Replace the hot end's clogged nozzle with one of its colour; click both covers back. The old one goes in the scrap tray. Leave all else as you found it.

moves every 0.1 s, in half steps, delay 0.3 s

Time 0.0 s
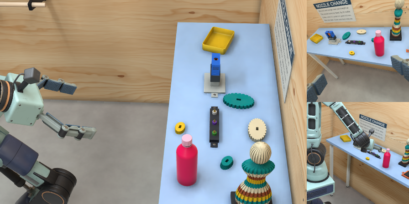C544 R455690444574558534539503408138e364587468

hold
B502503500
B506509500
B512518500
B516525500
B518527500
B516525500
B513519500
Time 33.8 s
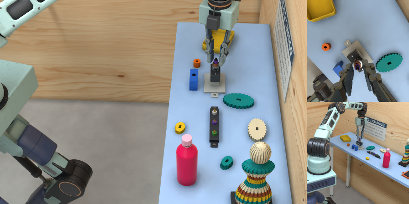C544 R538724531500600500578500438022e452642519

hold
R500500498500504500500
R500500498500500500482
R500500500
hold
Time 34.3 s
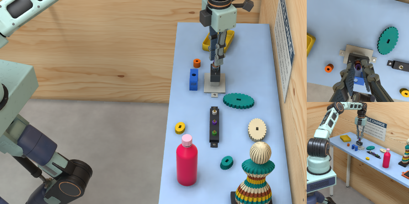C544 R538724531500600500538500408018e451643520

hold
hold
hold
R500500500500492500500
R500500500500454500500
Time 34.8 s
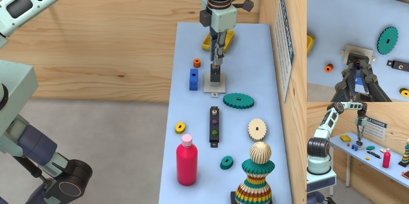C544 R538724531500600500538500408012e451643520

R500500500500412500500
R500500500500394500500
R500500500500388500500
R500500500500388502500
R500500500500388502500
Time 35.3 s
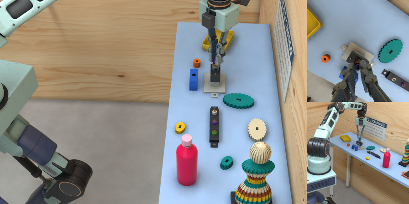C544 R538724531500600500581500441012e452641519

R500500500500388500500e503494492
R502500500500390500500
R502500500500388500500
R502500500500388500500
R502500500500388500500
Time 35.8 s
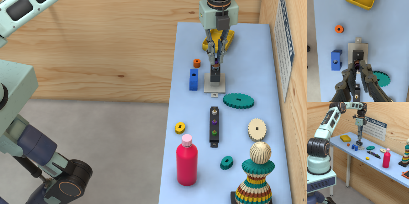C544 R538724531500600500592500540012e453639515

R502500502500390500500
R502500502500388500500
R502500502500388500500
R504500502500388500500
R504500502500388500500
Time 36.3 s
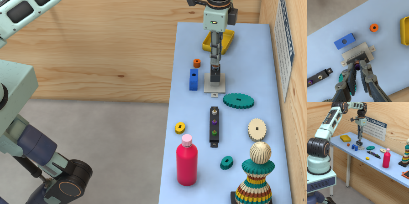C544 R538724531500600500511500599012e454637511

R504500502500388500500
R502500504500388500500
R502500504500388500500e502500494
R502500504500388500500
R502500504500388498500
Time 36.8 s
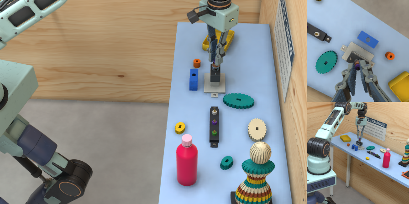C544 R538724531500600500420500559012e455637506

R502500504500388500500
R502498504500388500500
R502498504502388500500
R502496504502388500500
R502494504500390500500
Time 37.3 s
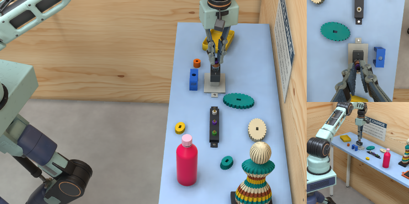C544 R538724531500600499408499461012e456637503

R502494504500388500500
R502492504502396500500
R502492504502436500500
R500492504502478500500
hold
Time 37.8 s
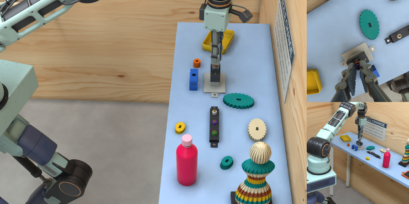C544 R538724531500600499486499401012e458638498

R500492504500500498500
hold
hold
R502496504502502500511
R502498504502508500500
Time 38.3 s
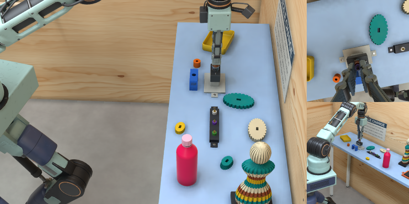C544 R538724531500600499497499400012e458638497

R500500504500548500500
R498502500500590500500
R500500500500608500500
R500500498500610500500
R500502500500612500500
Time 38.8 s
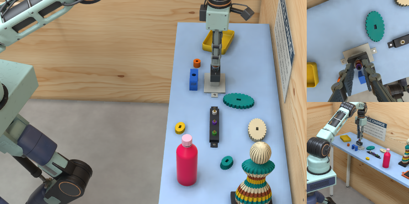C544 R538724531500600500463500407023e458638499

R500500500500612500500
R500500500500612500500
R500500498500612500500
R500500500500612498500e490498523
R500500500500612500500
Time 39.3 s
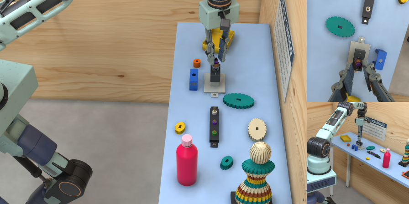C544 R538724531500600500401500485023e456638503

R498500502500612500500
R500500498500612500500
R500500500500612500500
R500502500500610500500
R500500500500612500500
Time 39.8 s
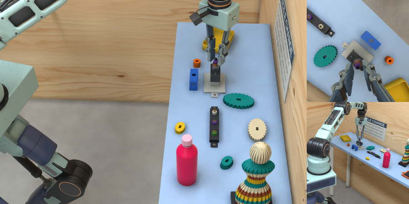C544 R538723531500600500437500578023e455638508

R500500498500612500500
R500500500500612500500
R500500500500610498500
R500500500500610498500
R500498500500612500500
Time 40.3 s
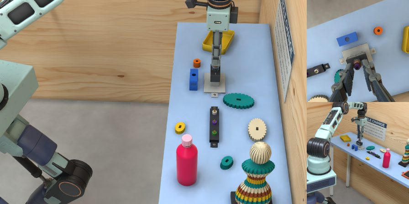C544 R538724531500600500536500593023e454639511

R500500500500612500500
R500500500500612500500
R500500498500612500500
R500502500500610500500e494510522
R500500502500612498500
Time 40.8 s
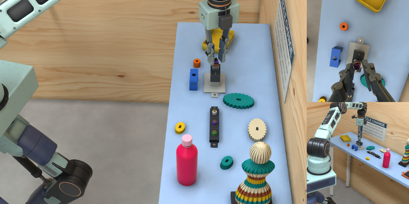C544 R538723531500600500599500516023e453640515

R500500500498612498495
R500500498500612500500
R500502500500604500500
R500500500500564500500
hold
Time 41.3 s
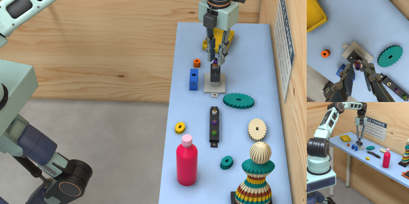C544 R538724531500600500563500422018e452642520

hold
R500500500500500500482
hold
hold
hold
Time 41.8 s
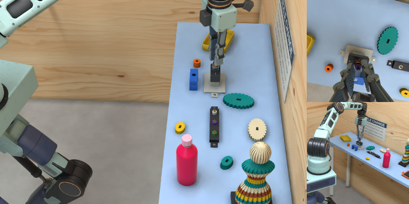C544 R538724531500600500538500408018e452643520

hold
hold
R500500500500492500500
R500500500500454500500
R500500500500412500500
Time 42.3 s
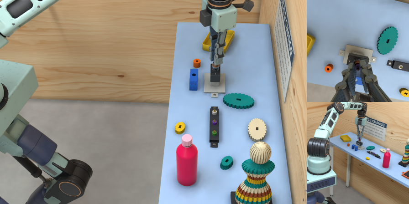C544 R538724531500600500538500408011e452643520

R500500500500392500500
R500500500500390500500
R500500500500388502500
R500500500500388502500
R500500500500388500500
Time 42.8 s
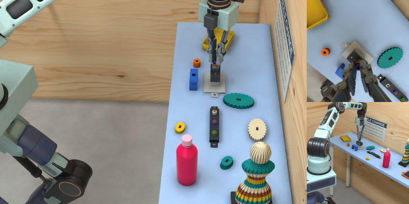C544 R538724531500600500591499459012e452640518

R502500500500388500500e503496490
R500500500500390502500
R502500500500390502500
R502498500500388500500
R502500500500388500500
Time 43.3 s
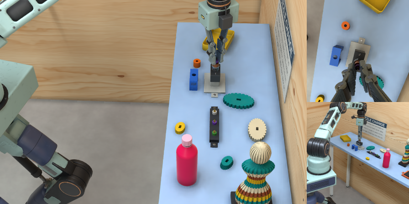C544 R538724531500600500581500558012e453639514

R502498500500388500500
R502500502500388500500
R502498502500390500500
R502500502500388500500
R502500502502388500500
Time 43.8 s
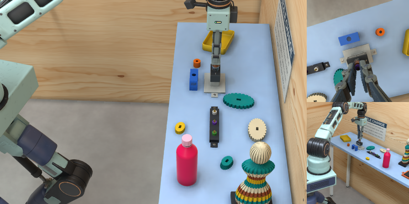C544 R538723531500600499490501600012e454638510

R502500502502388502500e505502490
R502500502500390500500
R502500504500388500500
R502500504500388500500
R502500504500388500500
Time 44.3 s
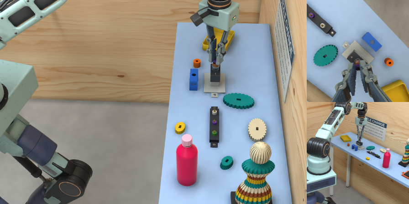C544 R538723531500600500409500542012e455637506

R502498504500388500500
R502498504502388500500
R502498504502390500500
R500496504500390500500
R500496504500388500500
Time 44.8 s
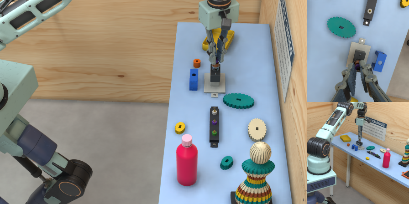C544 R538723531500600499419500442012e457637502

R500498504502394500500
R500500502502436500500
R500500502502476500500
hold
hold
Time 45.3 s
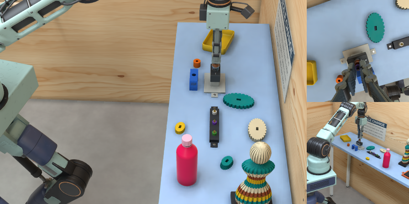C544 R538722531500600500495500400012e458637498

R502484502
R501470508500500498500
R504470528499498488500
R506482555500496478500
R507494575500494470500
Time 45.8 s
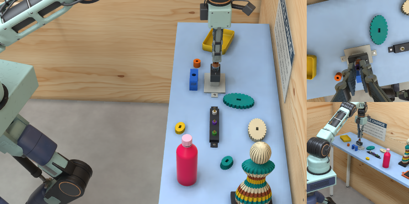C544 R538719532501600501497501400012e457637498

R508502585503492464500
R509510593503492462500
R509518595503492462500
R509530597503490464500e467496566
R511536597503490464500
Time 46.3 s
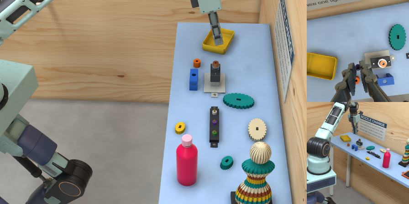C544 R540718551528596502503501400012e449627506

R509542593502492466500
R508544583502494470500
R505538563502496478500
R505524540501496486500
R503512518
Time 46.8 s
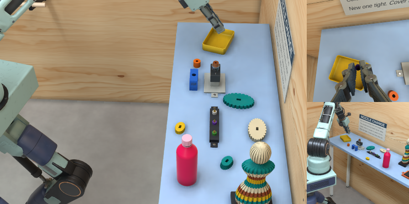C544 R543728576556583506510500401011e441630525

R500506506500500498500
hold
hold
hold
hold
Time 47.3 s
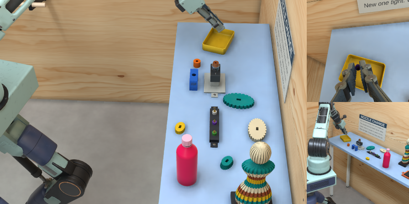C544 R544731582561579507512500401011e439634531

R500514498
R500528496
R498544496
R496548498
R498540498
R500528498500500500516
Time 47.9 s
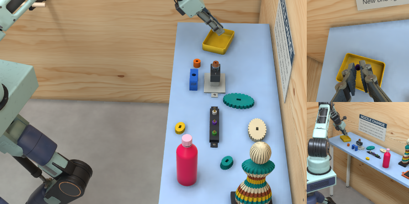C544 R544737581561579507512500401011e440636532

hold
R500504500
hold
hold
hold
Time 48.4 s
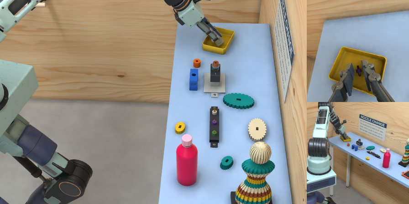C544 R544743580561579507512500401028e440640534

R498484500
R498464502
R498436500
R496416498
R495402492
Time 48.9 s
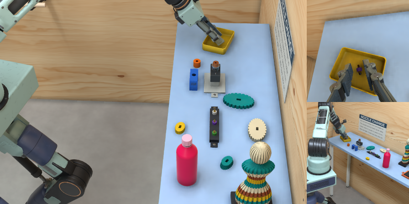C544 R543740581561579507512500401028e440638533

R493406479500502504500
R494438443501506512500
R492472411501508518500
R494494395500510522500e513468435
R492500393500510522500
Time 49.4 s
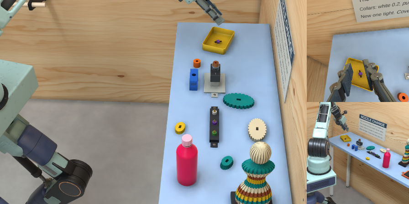C544 R541717575558581506510500400028e437624522

R492504393500510522500
R492504393500512522500
R492504393500510522500
R492504391500510522500
R492504391500512524500
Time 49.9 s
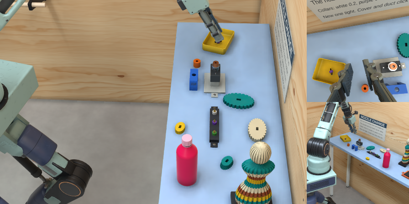C544 R539717546542591502500502400028e441617505

R492506393500510524500
R492512395500510522500
R492522393500510522500
R491532399501510520500e523522462
R493540403501510520500
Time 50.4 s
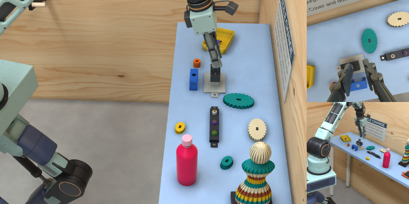C544 R536719517522598500490502401028e445617488

R491542407499510520500
R494538415499508516500
R495530437499506512500
R495520458499504508500
R497510480500502504500
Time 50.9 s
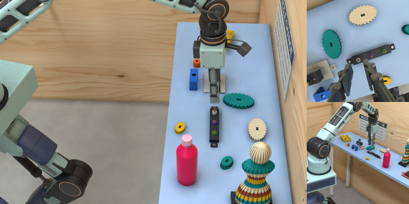C544 R534728491504600500481501402028e451624477

hold
hold
hold
R502512500
R502528500500500500497
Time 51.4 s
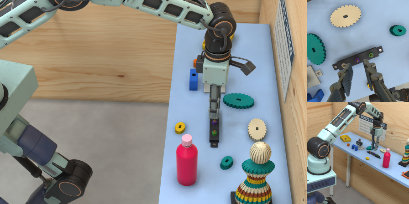C544 R533731485500600500479500402028e453627475

R502538502
R502540502500500500494
R502536500
R500530500
R500516500
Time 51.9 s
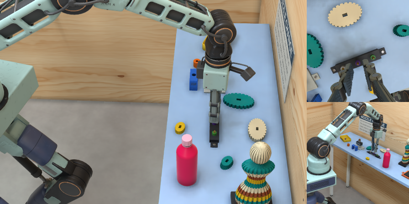C544 R534738486500600500479500402021e455630475

hold
hold
R500500500500500500480
hold
hold
R500500500
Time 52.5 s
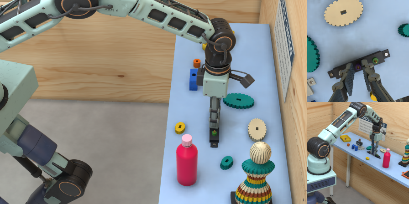C544 R534742486500600500479500402020e457632475

hold
hold
hold
hold
hold
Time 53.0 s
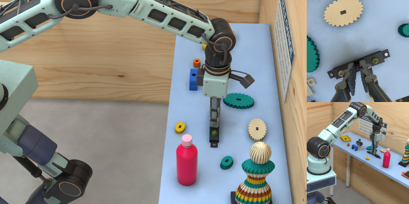C544 R534742486500600500479500402012e457632474

hold
R500484500
R500468502
R501454510
R504446522498498500500
R505440546498494502500
R505438567500490500500
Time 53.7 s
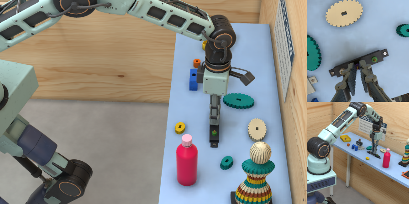C544 R534738486500600500479500402012e455629475

R506448583500490500500
R507460593500488500500
R509472599500488502500
R509480599500488500500
R509490595500490500500
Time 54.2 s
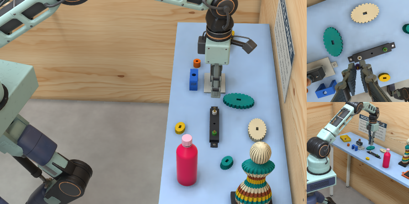C544 R535723502500600499486499401012e454628484

R508500587500492500500
R505506565
R503508542502498498500
R503504520
hold
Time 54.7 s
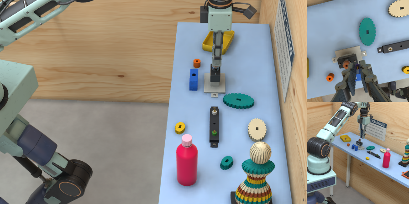C544 R538719527499600499496499400012e457637497

hold
hold
hold
R498502498
R494506496500500502500
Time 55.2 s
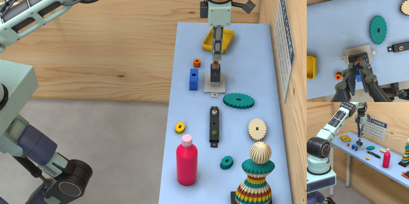C544 R538720531500600500496500400012e458637498

R496510496
R498512498
R500512500
R500508500
R500508500
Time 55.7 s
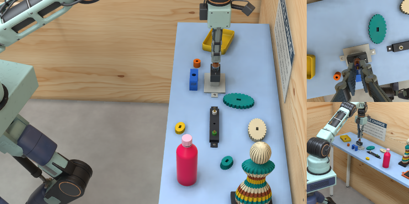C544 R537722530499600500496500400012e458638497

R500510500
hold
hold
R498502500
hold
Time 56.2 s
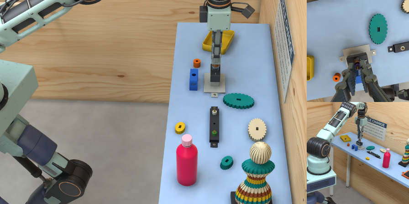C544 R538724531500600500496500400012e458638497

R498502500500506500500
R500502500498542500500
R500504500498582500500e494500522
R500504498500600500500
R500504498498604500500
R500504498498606500500
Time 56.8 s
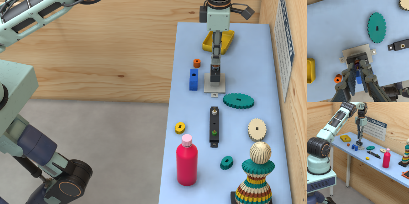C544 R538724531500600500475500403012e457638499

R500504498498606500500
R500504498498606500500
R500504498498604498500
R500504498498606498500
R500504498498606500500
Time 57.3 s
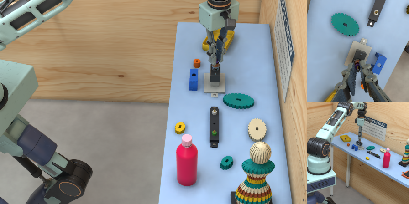C544 R538724531499600500406499465012e456638503

R500504498500604500500
R498504498498606500500
R498504498498606500500
R498504498498606500500
R498504498498606500500
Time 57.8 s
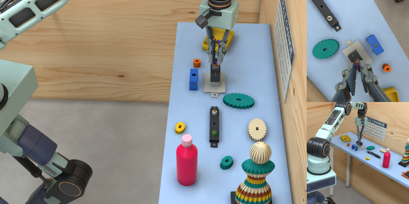C544 R538724531500600500419500558012e455638507

R498504498498604500500e490504523
R498504498498606498500
R498504498498606500500
R498504498498604500500
R498504498498604500500
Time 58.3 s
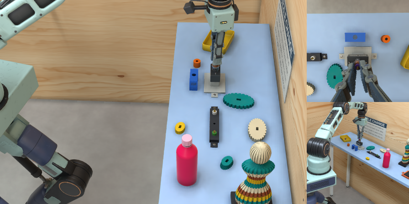C544 R538724531500600500503500600012e454638512

R498504498498606500500
R498504498498606500500
R498504498498604500500
R498504498498606500500
R498504498498606500500
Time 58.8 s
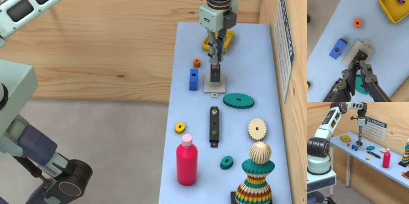C544 R538724531500600500584500554012e453640515

R498504498498606500500
R498504498498604500500
R498504498498606500500
R498504498498606500500
R498504498498598500511
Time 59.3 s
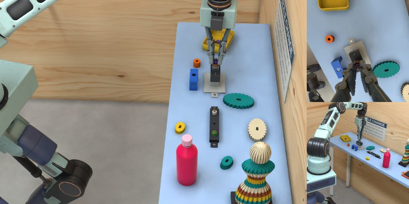C544 R538724531500600500592500460012e452641518

R498504498498560500500
R500502498498522500500
hold
R502498500498492500500e498504506
R502498500500454500500e496500502
